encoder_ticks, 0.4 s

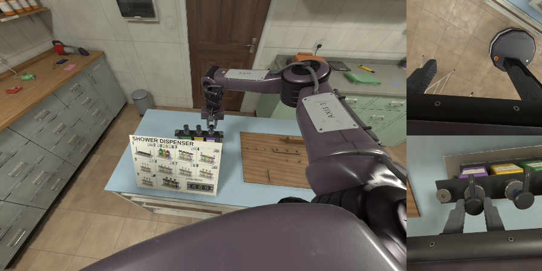R joints 95 28 -114 68 -72 12 -29, 588 -215 194, 0 -1 -100, 35 94 -1, 27. L joints 17 137 -17 111 -76 43 102, 327 484 457, 0 0 -100, 0 -100 0, 110. Torso joints 904. Base. Head -17 52. Camera 129 -21 748, 59 -19 -79, -30 -95 0
3130,2369,755,2821,1229,2182,1723,27,2239,3608,1859,3314,1179,2541,3213,110,904,0,0,2048,1850,2639

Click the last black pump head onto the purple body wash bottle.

3126,2367,755,2819,1233,2180,1723,0,2240,3607,1858,3315,1180,2541,3214,110,905,0,0,2048,1852,2639
